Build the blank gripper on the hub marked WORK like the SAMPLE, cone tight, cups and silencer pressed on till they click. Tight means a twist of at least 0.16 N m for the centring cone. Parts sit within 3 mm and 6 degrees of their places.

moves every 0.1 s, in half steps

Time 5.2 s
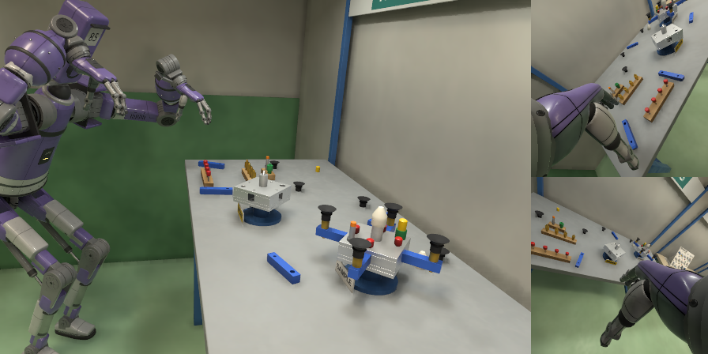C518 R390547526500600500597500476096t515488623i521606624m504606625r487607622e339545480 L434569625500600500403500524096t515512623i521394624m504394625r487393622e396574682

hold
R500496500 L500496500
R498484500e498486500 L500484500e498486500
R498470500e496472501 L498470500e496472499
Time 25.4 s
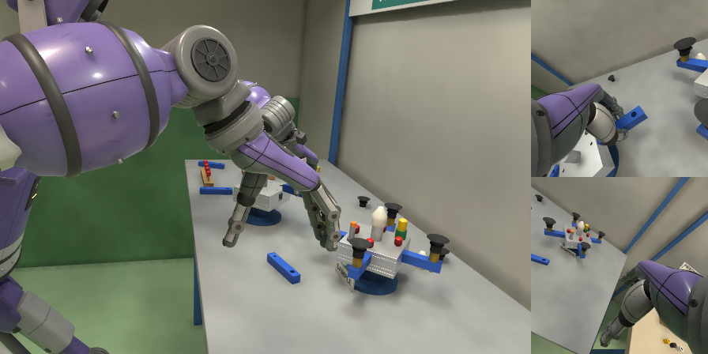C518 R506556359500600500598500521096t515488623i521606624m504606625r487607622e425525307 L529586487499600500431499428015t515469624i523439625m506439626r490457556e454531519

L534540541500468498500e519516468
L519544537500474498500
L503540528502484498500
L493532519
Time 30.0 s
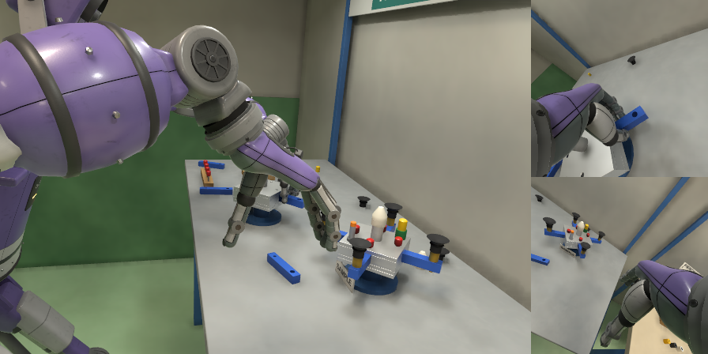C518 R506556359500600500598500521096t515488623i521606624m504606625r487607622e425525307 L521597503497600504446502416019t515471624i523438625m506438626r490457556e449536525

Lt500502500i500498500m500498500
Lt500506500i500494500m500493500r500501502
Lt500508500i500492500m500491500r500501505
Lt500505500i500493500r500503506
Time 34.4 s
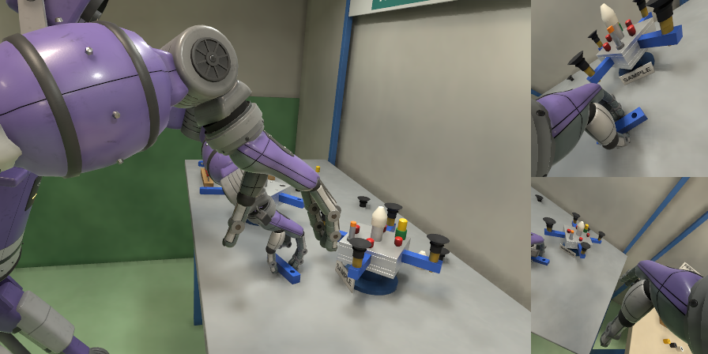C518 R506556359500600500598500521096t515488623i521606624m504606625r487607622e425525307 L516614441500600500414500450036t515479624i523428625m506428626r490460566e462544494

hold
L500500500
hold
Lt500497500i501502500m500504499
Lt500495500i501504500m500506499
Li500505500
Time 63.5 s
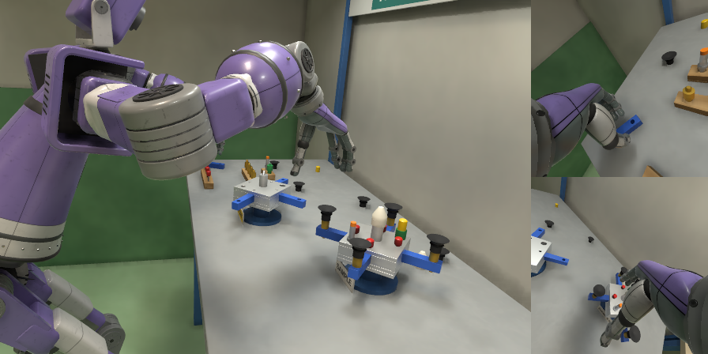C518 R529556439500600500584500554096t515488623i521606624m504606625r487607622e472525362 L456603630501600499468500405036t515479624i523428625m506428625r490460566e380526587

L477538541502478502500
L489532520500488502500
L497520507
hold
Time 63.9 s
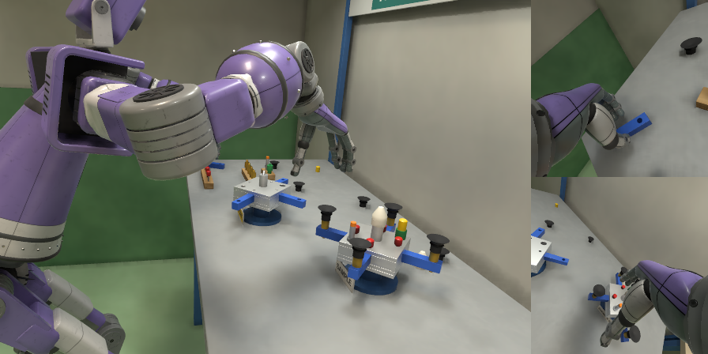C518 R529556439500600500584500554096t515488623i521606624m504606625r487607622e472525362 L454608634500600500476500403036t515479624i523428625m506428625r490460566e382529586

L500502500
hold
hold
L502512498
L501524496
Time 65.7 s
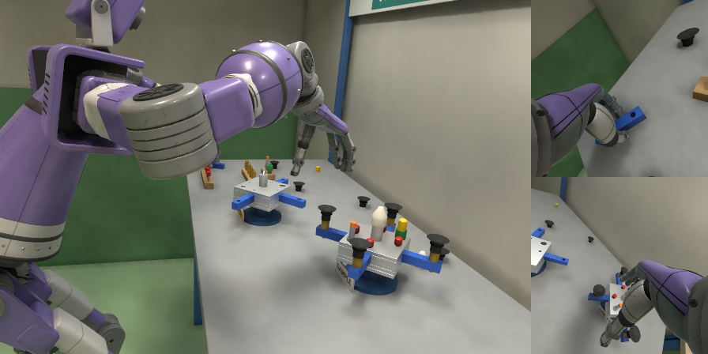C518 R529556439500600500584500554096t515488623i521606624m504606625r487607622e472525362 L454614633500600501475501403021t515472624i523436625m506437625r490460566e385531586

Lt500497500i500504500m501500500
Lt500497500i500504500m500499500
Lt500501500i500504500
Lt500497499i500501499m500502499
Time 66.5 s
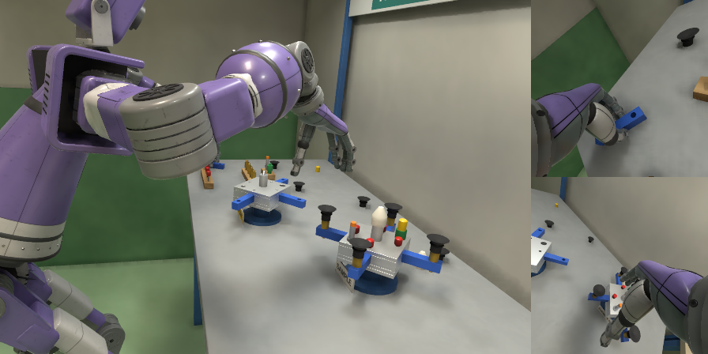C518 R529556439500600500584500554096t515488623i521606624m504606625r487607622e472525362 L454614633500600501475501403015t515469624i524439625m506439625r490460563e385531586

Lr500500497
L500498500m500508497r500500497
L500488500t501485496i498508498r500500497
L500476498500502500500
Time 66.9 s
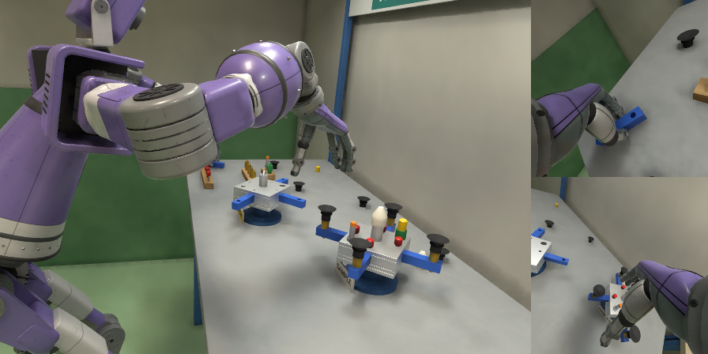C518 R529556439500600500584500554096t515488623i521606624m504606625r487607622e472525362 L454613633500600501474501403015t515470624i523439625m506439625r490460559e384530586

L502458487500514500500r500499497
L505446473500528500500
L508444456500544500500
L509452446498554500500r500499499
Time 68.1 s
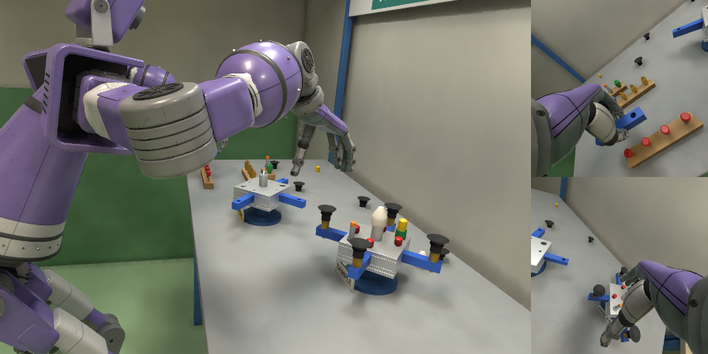C518 R529556439500600500584500554096t515488623i521606624m504606625r487607622e472525362 L459591600500600500401500488015t515470624i523439625m506439625r490458556e365523585

L511486435498566500500
L511488437498564500500e519498503
L513488437498564500500e529496503
L513488437500564500500e535500504
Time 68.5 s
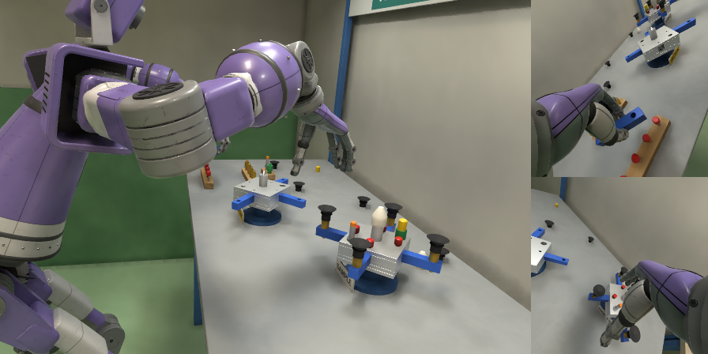C518 R529556439500600500584500554096t515488623i521606624m504606625r487607622e472525362 L462588587500600500406500534015t515470624i523439625m506439625r490458556e368523586

L513492435500566500500e539504503
L511492435498566500500e543504502
L513492435498566500500e551502501
L513496437500564502500e561500499
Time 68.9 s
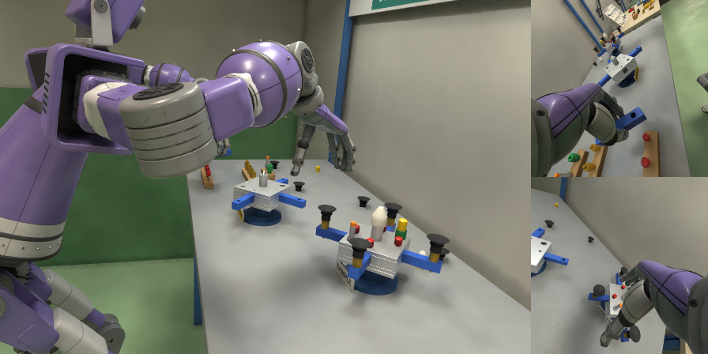C518 R529556439500600500584500554096t515488623i521606624m504606625r487607622e472525362 L464586574501600500429500570015t515470624i523439625m506439625r490458556e377524586

L513496437500564502500
L513496435500564500500
L513500435498564500500
L515502436500564500500e575504487
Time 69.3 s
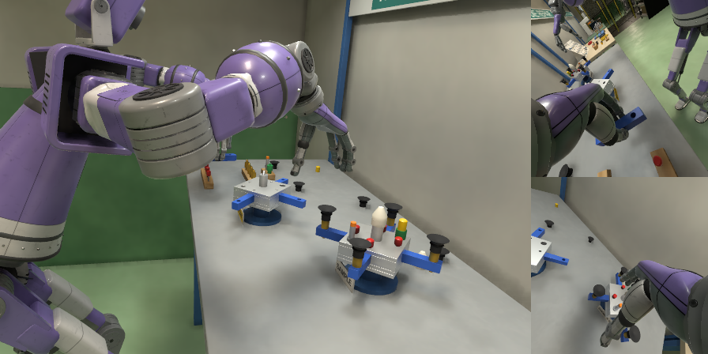C518 R529556439500600500584500554096t515488623i521606624m504606625r487607622e472525362 L467586559500600500475500597015t515470624i523439625m506439625r490458556e391525585

L517504434500564500500e578502482
L515506434500562502500e577500476
L515510434500562502500e578502470
L517516434500562500500e581508465
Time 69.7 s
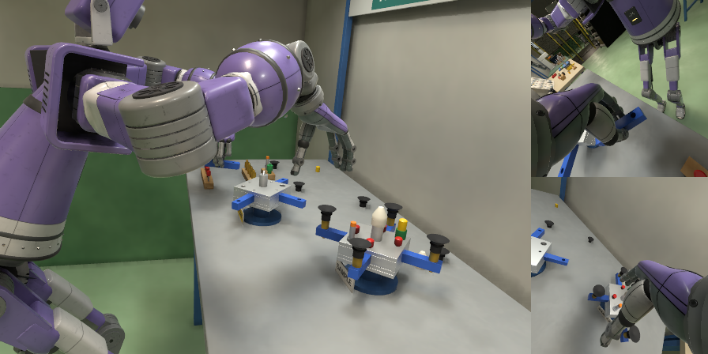C518 R529556439500600500584500554096t515488623i521606624m504606625r487607622e472524362 L470588545500600500521500598015t515470624i523439625m506439625r490458556e407525580

L519526436500558500500e578516462
L520530444500550500500e568520461
L519534456500536500500e556518463
L515538471500522500500
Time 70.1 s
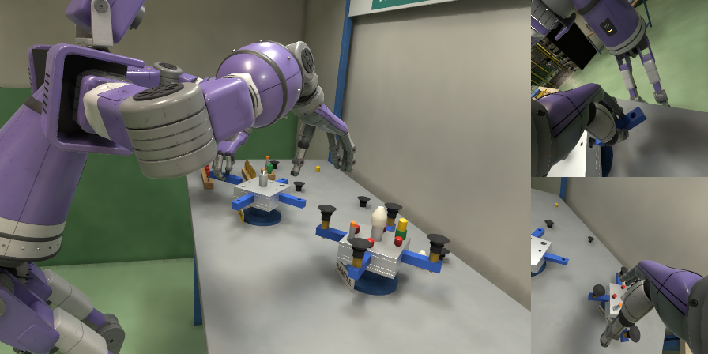C518 R529556439500600500584500554096t515488623i521606624m504606625r487607622e472525362 L474595534500600500552500586015t515470624i523439625m506439625r490458556e422529572

L515522483
L514508489
L511500492
L504500497
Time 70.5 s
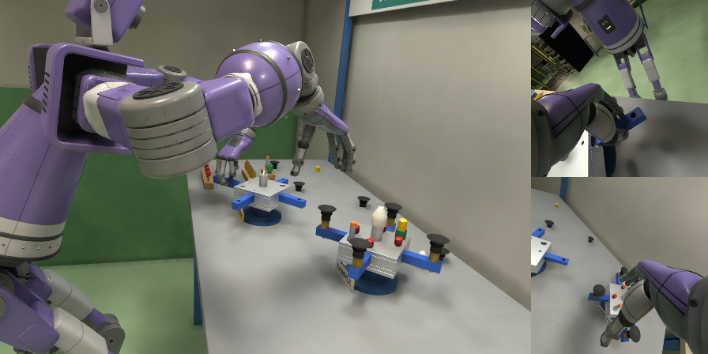C518 R529556439500600500584500554096t515488623i521606624m504606625r487607622e472525362 L477597532500600500554500584015t515470624i523439625m506439625r490458556e426531569

hold
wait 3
L500498498500502500500
L500496498498504500500
L503496495
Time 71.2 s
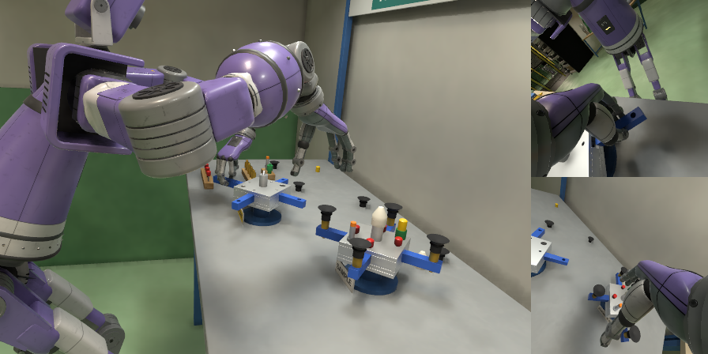C518 R529556439500600500584500554096t515488623i521606624m504606625r487607622e472525362 L477597531500600499555501584015t515470624i523439625m506439625r490458556e426531569

L507498495
L509500494
L509500494
L509500494
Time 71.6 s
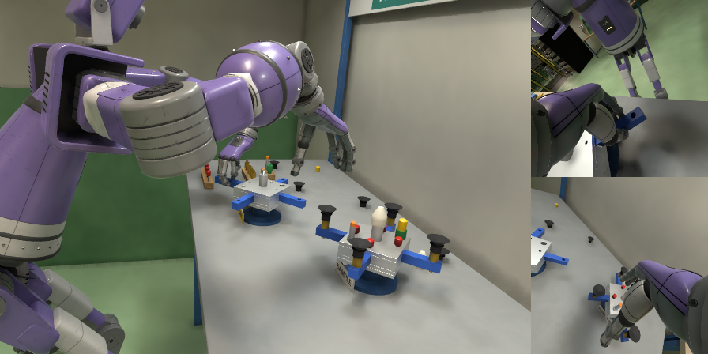C518 R529556439500600500584500554096t515488623i521606624m504606625r487607622e472525362 L479597530500600499555501584015t515470624i523439625m506439625r490458556e428531568

L509498492
L509498492
L511500494
L509500496
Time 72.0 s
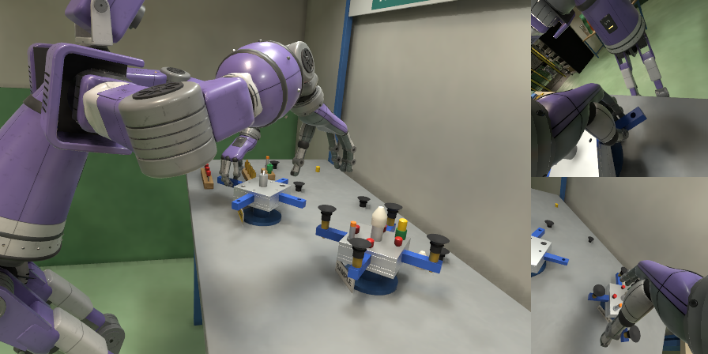C518 R529556439500600500584500554096t515488623i521606624m504606625r487607622e472525362 L481596529500600499555501584015t515470624i523439625m506439625r490458556e430532566

L509500494
L509498494
L511500494
L511500494
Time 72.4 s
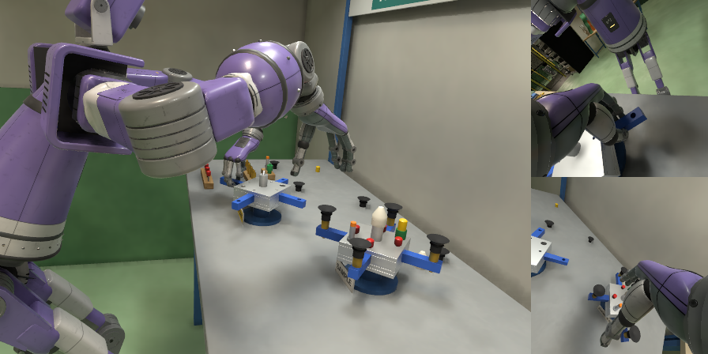C518 R529556439500600500584500554096t515488623i521606624m504606625r487607622e472525362 L482596528500600499555501584015t515470624i523440625m506439625r490458556e432532564

L509500492
L509498492500500498500
L509498494
L511500494
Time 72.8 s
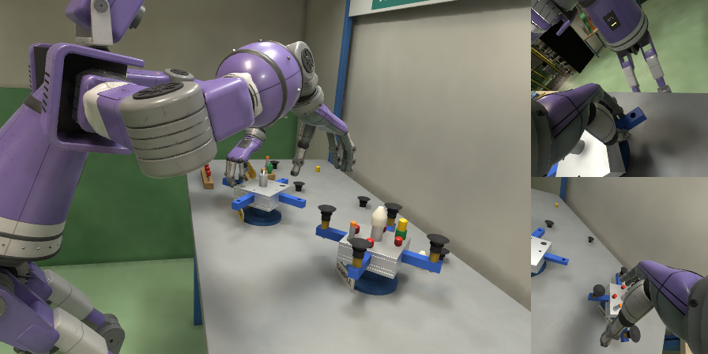C518 R529556439500600500584500554096t515488623i521606624m504606625r487607622e472525362 L485596526500600499555501583015t515470624i523440625m506439625r490458556e433532562

L509500494
hold
L504498499
hold
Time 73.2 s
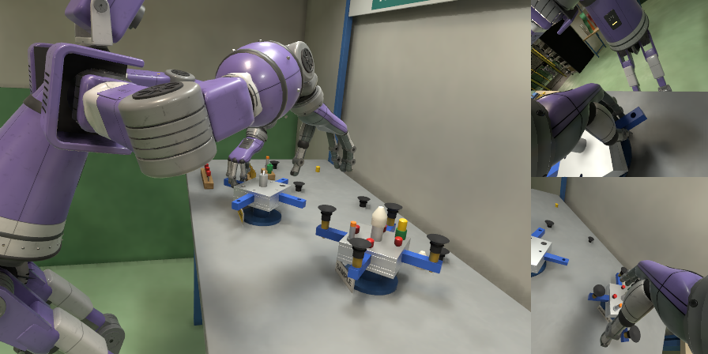C518 R529556439500600500584500554096t515488623i521606624m504606625r487607622e472525362 L486597526500600499555501583015t515469624i523439625m506439625r490458556e434533561

hold
L500500500
hold
hold
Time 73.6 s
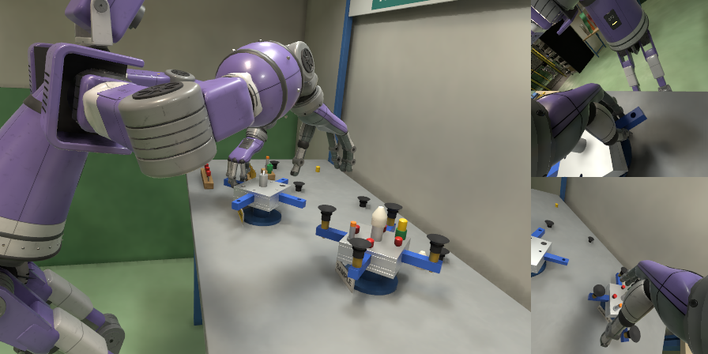C518 R529556439500600500584500554096t515488623i521606624m504606625r487607622e472525362 L486597526500600499555501583015t515469624i523439625m506439625r490458556e434533561

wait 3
Lt500492498i500504499m500504498
Lt500501500i500501500m500501500
Li500499500m500499500
Lt500501500i500498500m500498500
Lt500501500i500498500m500498500
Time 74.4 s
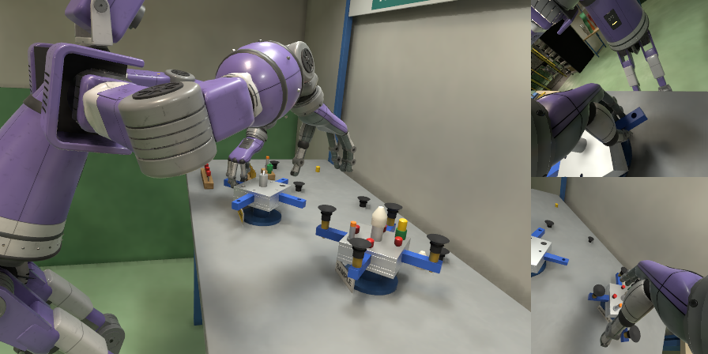C518 R529556439500600500584500554096t515488623i521606624m504606625r487607622e472525362 L486597526500600499555501583019t515471624i523438626m507438625r490458556e434533562

Lt500502500i500497500m500497500
Lt500506500i500493500m500493500r500501504
Lt500505500r500501505
Lt500503500r500501505
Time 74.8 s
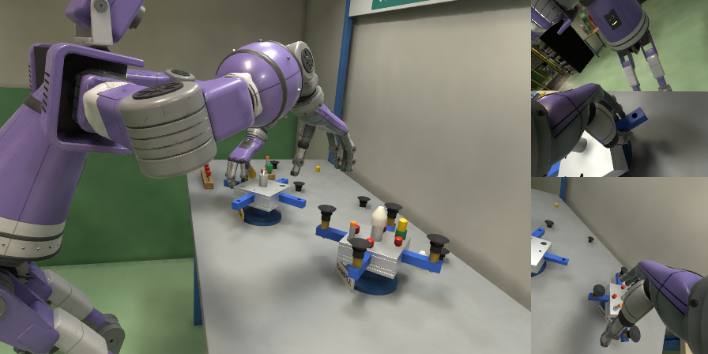C518 R529556439500600500584500554096t515488623i521606624m504606625r487607622e472525362 L486596526500600499555501583030t515476624i524431626m507431625r490459559e434533561

Lr500501506
L500494500
L500484500
L498468502500496500500r500500501
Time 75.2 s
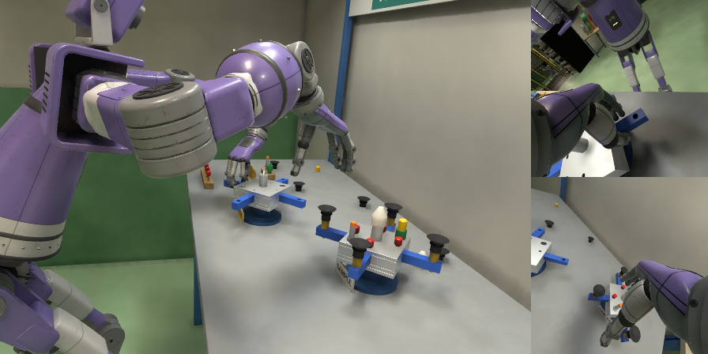C518 R529556439500600500584500554096t515488623i521606624m504606625r487607622e472525362 L486595525500600499555501584032t515477624i524430626m507430625r490460565e434532562

L496450509500490500500r500500501
L491444518500480500500
L485450527498466502500e454472541
L480460536498452502500e440472549
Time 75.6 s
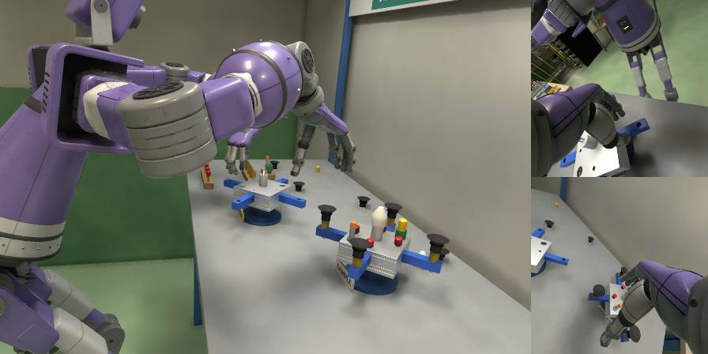C518 R529556439500600500584500554096t515488623i521606624m504606625r487607622e472525362 L484584529500600499542501591032t515477624i524430626m507430625r490460566e428527568

L478470545500442500500e428476554
L476478547500440500500
L474484549500436500500
L474490549500436500500
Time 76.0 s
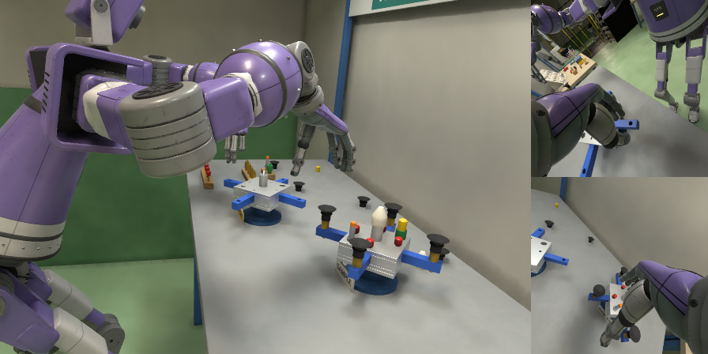C518 R529556439500600500584500554096t515488623i521606624m504606625r487607622e472525362 L479579539501600499499501600032t515477624i524430626m507430625r490460566e411523578

L476492549500438500500e417488533
L476494549498438500500e417486527
L476498547498438500500e418486521
L474500547500438500500
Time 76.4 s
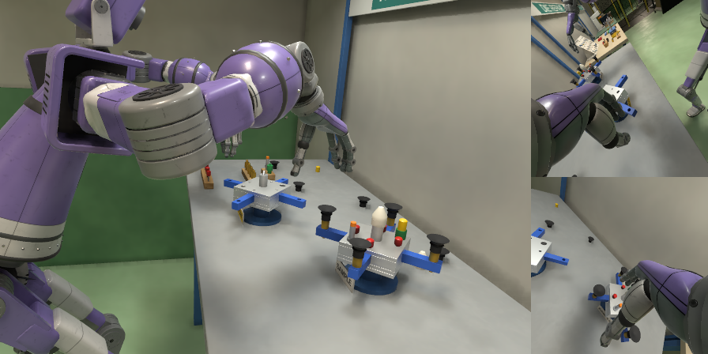C518 R529556439500600500584500554096t515488623i521606624m504606625r487607622e472525362 L474578549501600499454501589032t515477624i524430626m507430625r490460566e394520584

L474502547500438500500
L476506547500438500500
L476506549500436500500
L476508547500438500500e441492502
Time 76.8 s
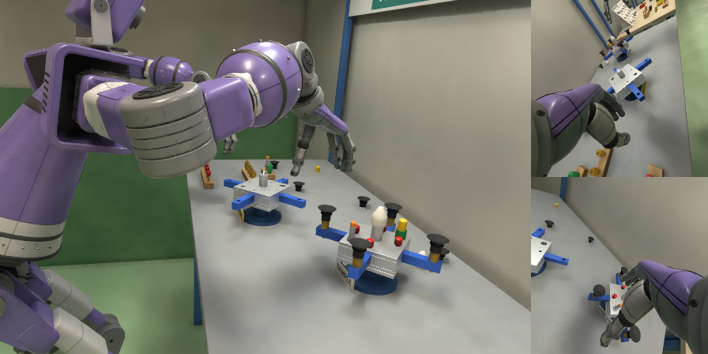C518 R529556439500600500584500554096t515488623i521606624m504606625r487607622e472525362 L468579559501600500419501558032t515477624i524430626m507430625r490460566e378519586

L476512547500438500500e444492496
L476514547500438500500e453496496
L476516545500438502500
L476518547500438500500
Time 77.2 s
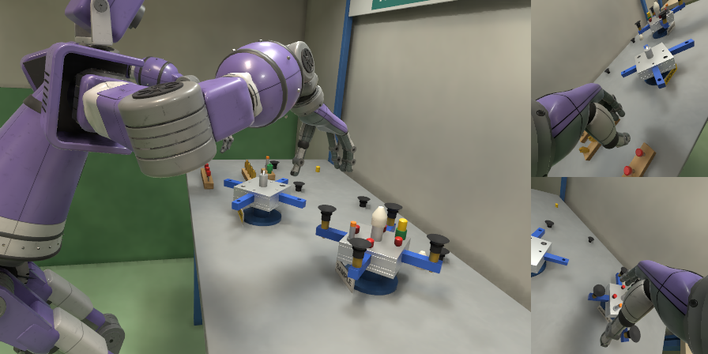C518 R529556439500600500584500554096t515488623i521606624m504606625r487607622e472524362 L463582570501600500401501516032t515477624i524430626m507430625r490460566e367518585

L476526547500438500500
L476530547500438500500
L476538547500438500500
L479546540500444500500
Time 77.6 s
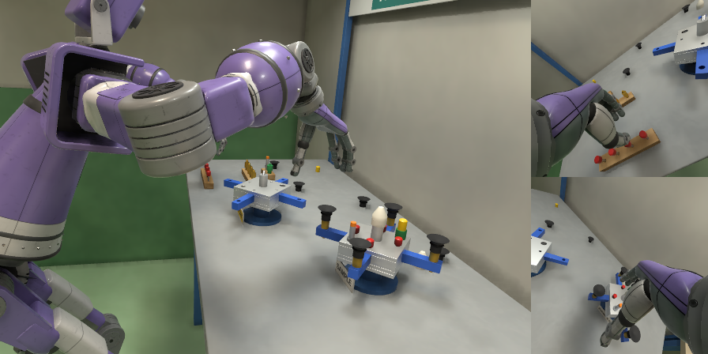C518 R529556439500600500584500554096t515488623i521606624m504606625r487607622e472524362 L458588580501600500404501471032t515477624i524430626m507430625r490460566e362522585

L484556533500454500500
L490556522500470500500e515510503
L496552511
L498542502
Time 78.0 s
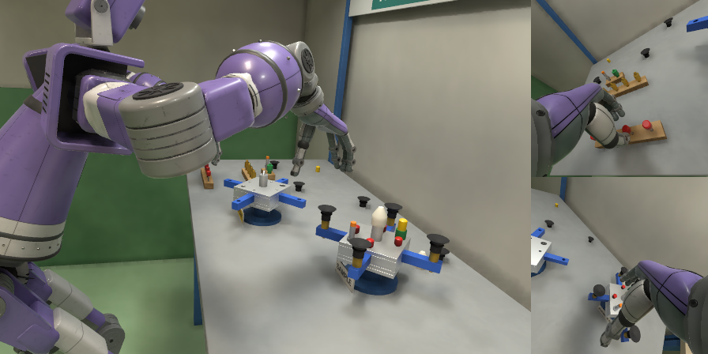C518 R529556439500600500584500554096t515488623i521606624m504606625r487607622e472525362 L456600585501600500414500449032t515477624i524430626m507430625r490460566e364525586

L500532500
L500520500
L500508500
hold
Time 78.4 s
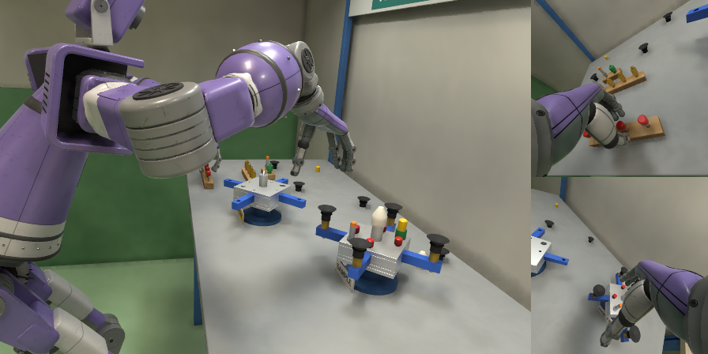C518 R529556439500600500584500554096t515488623i521606624m504606625r487607622e472525362 L455605585501600500414500449032t515477624i524430626m507430625r490460566e366527586

hold
Lt500495500i500506500m500505500
hold
Li500506500m500505500
Lt500496500i500506500m500505500
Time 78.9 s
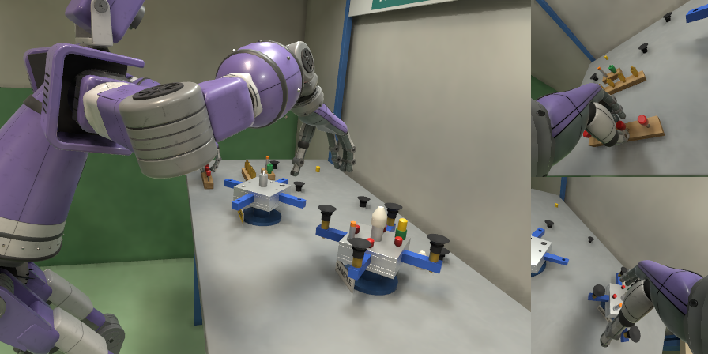C518 R529556439500600500584500554096t515488623i521606624m504606625r487607622e472525362 L455605585501600500414500449022t515472624i524436626m507435625r490460566e365527586

Lt500496500i500506500m500505500
Lt500496500i500506500m500505500
Lt500496500i500506500m500505500
Lt500496500i500506500m500505500
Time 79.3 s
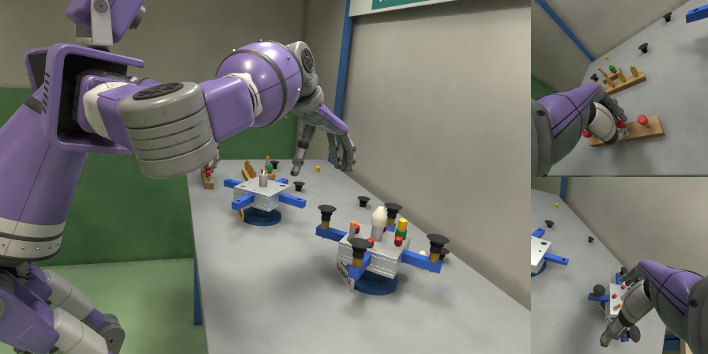C518 R529556439500600500584500554096t515488623i521606624m504606625r487607622e472525362 L455604585501600500414501449011t515468624i524443626m507441626r490460566e365527586

Lt499500500i500505500m500501500
Lt500495498i499502498m499502498r500500499
L500502500t501490497i499503498m499504498r500500497
Li499502498
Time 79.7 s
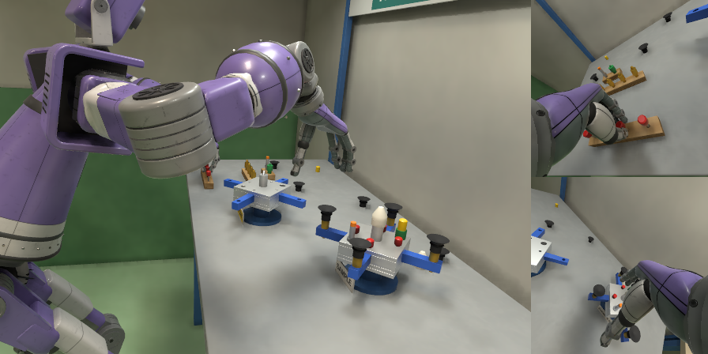C518 R529556439500600500584500554096t515488623i521606624m504606625r487607622e472525362 L455605585501600500414500449009t515467624i524446625m506442625r490460565e366527586

Li499503499r500500497
Lt501493498i499504499r500500497
L500494500r500500497
L500484500m500505498r500500497
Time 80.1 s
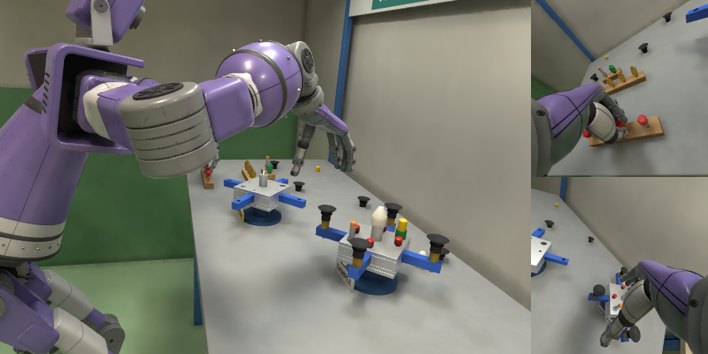C518 R529556439500600500584500554096t515488623i521606624m504606625r487607622e472525362 L455604585501600500414500449008t515467624i524445626m506442626r490460561e365526586

L500466500
L502446498r500499498
L508426488500498500500
L517414472e508470501
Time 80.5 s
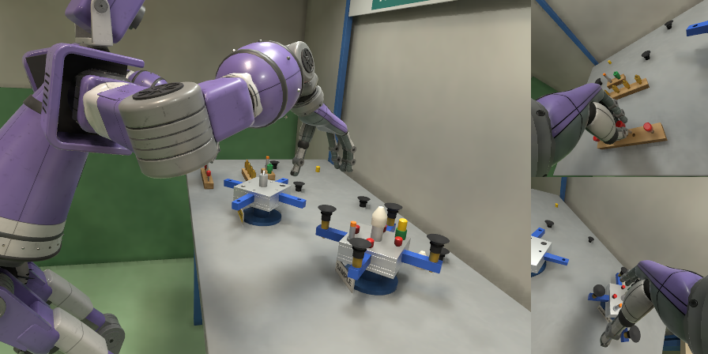C518 R529556439500600500584500554096t515488623i521606624m504606625r487607622e472525362 L456593584501600500414501449008t515467624i524446626m506442626r490459558e363524585

L528412454m500504498r500499499e528462499
L538422438500498502500t501491498m500505498r500499498e551456501
L547434424t500492498m500504498
L550448418500496500500t501491498m500505498r499499499
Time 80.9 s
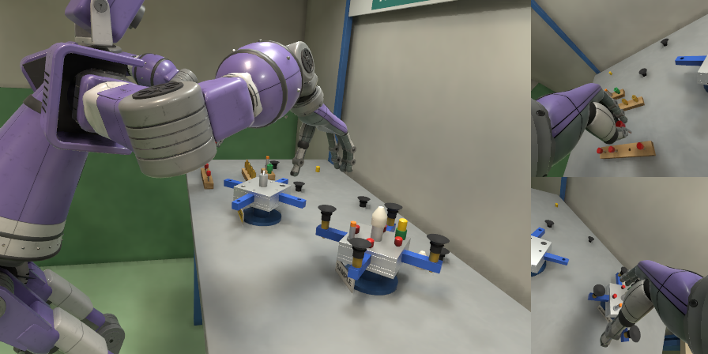C518 R529556439500600500584500554096t515488623i521606624m504606625r487607622e472525362 L464577571500600500415500448008t515467624i524446626m506442625r490458556e373515585

L553460413t501490497i499505498
L555470409500498500500t501489497m500506497e600460482
L556478407498498502500e607460473
L558484406498496500500e606468467
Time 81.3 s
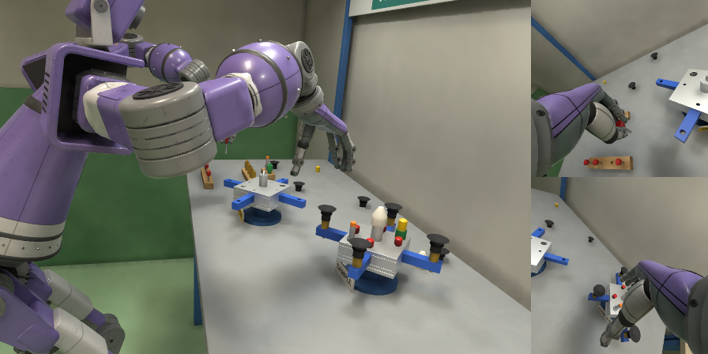C518 R529556439500600500584500554096t515488623i521606624m504606625r487607622e472525362 L475570552500600500416500446007t515467624i524446625m506442625r489457556e393507582

L558492406e608478456
L556500407500498500500e603482451
L555508409500498500500
L553516413500498500500
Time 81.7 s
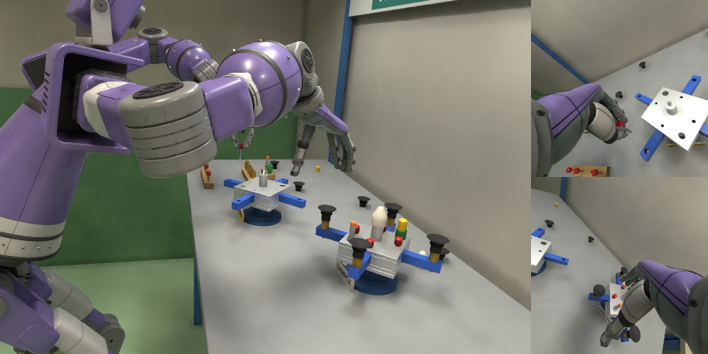C518 R529556439500600500584500554096t515488623i521606624m504606625r487607622e472525362 L487569532500600500417500444007t515467624i524446625m507442625r489457556e416503572

L544526427500498500500
L530536450
L517538472e533518478
L506532491500500498500e516512489
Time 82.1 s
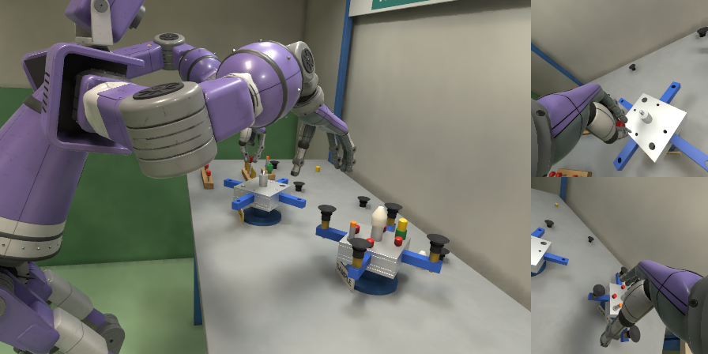C518 R529556439500600500584500554096t515488623i521606624m504606625r487607622e472525362 L494576520499600500418499443007t515466624i524446625m507442625r489457556e428507564

L500522498
hold
hold
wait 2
L500502500
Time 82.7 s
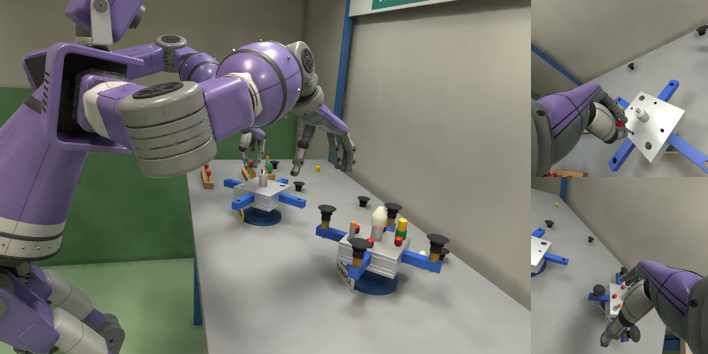C518 R529556439500600500584500554096t515488623i521606624m504606625r487607622e472524362 L494579520500600500418500443007t515466624i524446625m507442625r489457556e429508563

L500506500
L500510500
L500510500
L500512500
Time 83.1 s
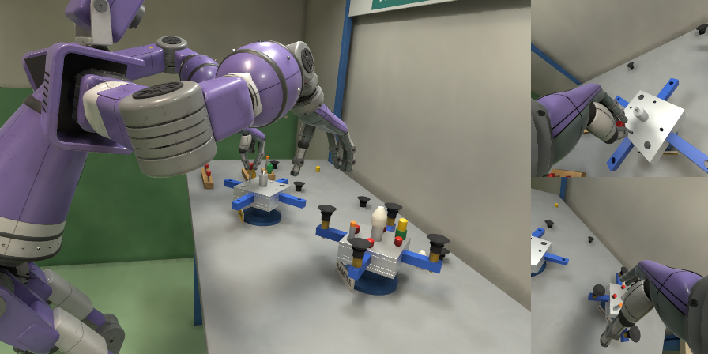C518 R529556439500600500584500554096t515488623i521606624m504606625r487607622e472524362 L495581520500600500418500443007t515466624i524446625m507442625r489457556e429509563

L500512500
L500512500
L500510500
L500510500
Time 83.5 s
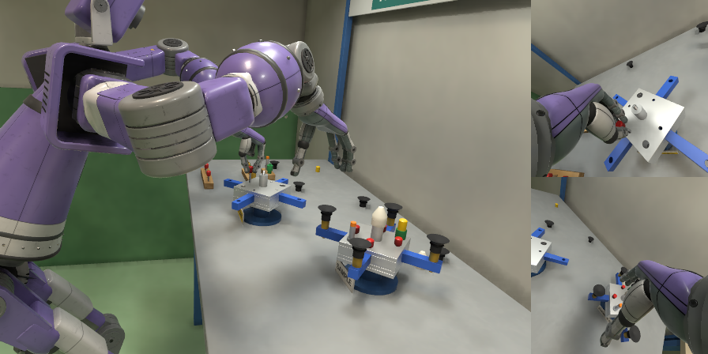C518 R529556439500600500584500554096t515488623i521606624m504606625r487607622e472524362 L494583520500600500418500443007t515466624i524446625m507442625r489457556e430511563

L500510500
L500512500
L500512500
L500510500
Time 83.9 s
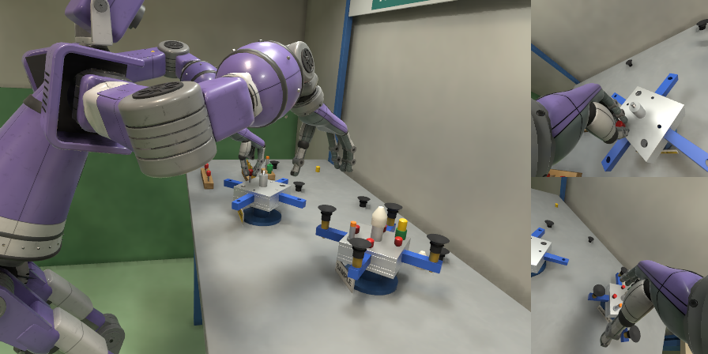C518 R529556439500600500584500554096t515488623i521606624m504606625r487607622e472524362 L494585520500600500418500443007t515466624i524446625m507442625r489457556e430512563

L500510500
L500512500
L500512500
L500510500
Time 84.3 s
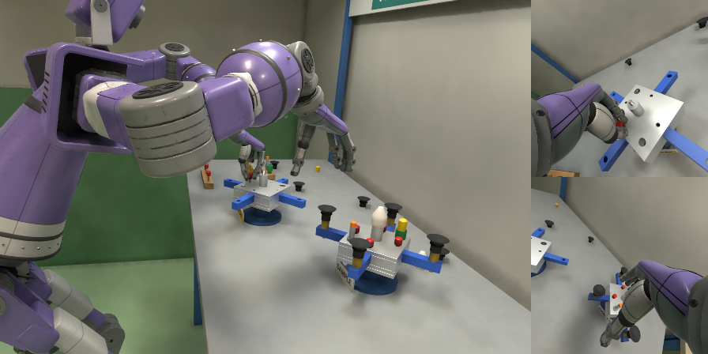C518 R529556439500600500584500554096t515488623i521606624m504606625r487607622e472524362 L495588520500600500418500443007t515466624i524446625m507442625r489457556e431514563

L500510500
L500510500
L500510500
L500508500
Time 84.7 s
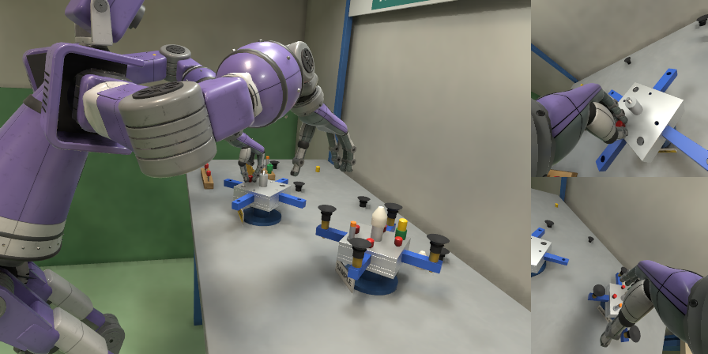C518 R529556439500600500584500554096t515488623i521606624m504606625r487607622e472524362 L494590520500600500418500443007t515466624i524446625m507442625r489457556e431515563

hold
hold
Lt501494498i499502499m500503498
Lt500501500i500501500m500501500
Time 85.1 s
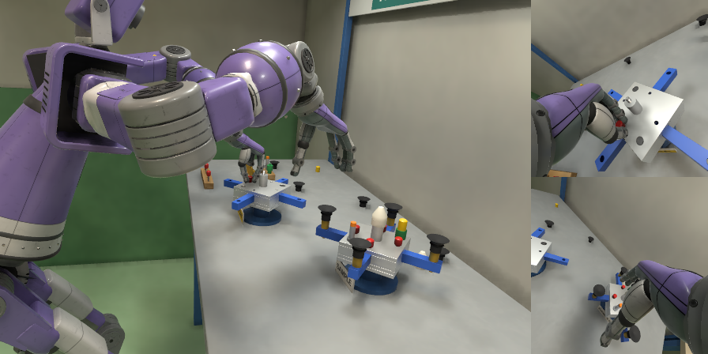C518 R529556439500600500584500554096t515488623i521606624m504606625r487607622e472524362 L495590520500600500418500443008t515467624i524446625m507442625r489457556e431516563

Li500499500m500499500
Lt500502500i500498500m500498500
Lt500502500i500497500m500497500
Lt500503500i500497500m500497500
